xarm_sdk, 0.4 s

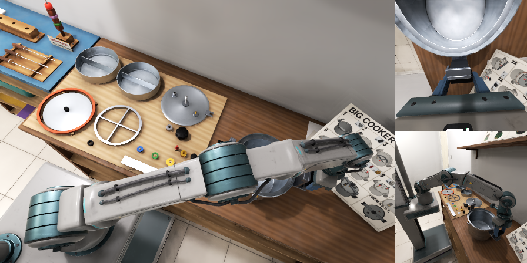R 446 -608 951, 0 -15 -99, 100 -1 0, 53. Base. Camera 100 -247 1626, 46 7 -88, 36 -93 11
arm.set_servo_cartesian([446.1, -608.0, 951.4, 180.0, 8.5, 89.6])
arm.set_gripper_position(412)
base.move(0.0, 0.0, 0.0)

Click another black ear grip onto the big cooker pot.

arm.set_servo_cartesian([444.9, -606.7, 918.8, 179.9, 8.5, 89.5])
arm.set_gripper_position(336)
